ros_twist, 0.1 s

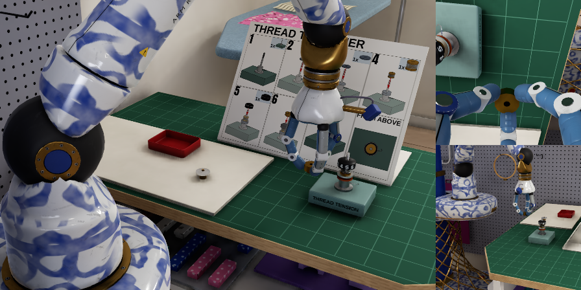R 496 -170 113, 1 -1 -100, -91 42 -1, 20, tips 0 -18 146, 14 8 146, -17 10 147. Base. Camera -349 -438 551, 80 43 -42, 49 -87 2

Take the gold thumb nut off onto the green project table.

twist: {linear: {x: -0.097, y: 0.036, z: -0.175}, angular: {x: 0.00, y: 0.02, z: -0.18}}
gripper: {position: 0.005}
thumb: {thumb_x: 0.000, thumb_y: 0.000, thumb_z: 0.000}
index: {index_x: 0.000, index_y: 0.000, index_z: 0.000}
middle: {middle_x: 0.000, middle_y: 0.000, middle_z: 0.000}
cmd_vel: {linear: {x: 0.000, y: 0.000}, angular: {z: 0.00}}
